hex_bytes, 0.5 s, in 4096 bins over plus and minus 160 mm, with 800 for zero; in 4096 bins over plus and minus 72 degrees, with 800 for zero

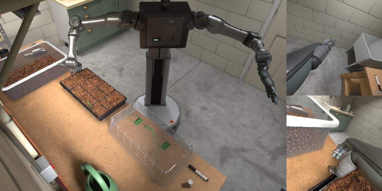R -607 1173 1384, -22 97 7, 4 -6 100, 36, tips 21 30 148, 25 84 149, 5 84 149, -14 84 144, -33 87 130. L 737 935 889, -53 67 -53, -84 -35 41, 33, tips 67 -124 89, 31 -166 121, 5 -182 121, -21 -172 116, -48 -146 102. Camera 2075, 1 73 69, 100 -1 0

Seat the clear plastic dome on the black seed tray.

6066F47808008007FFA717E27EC7FE8008008008008008008008008008008008007FA7FA7F98018007FFB4F800800800800800800800800800800800800800800800
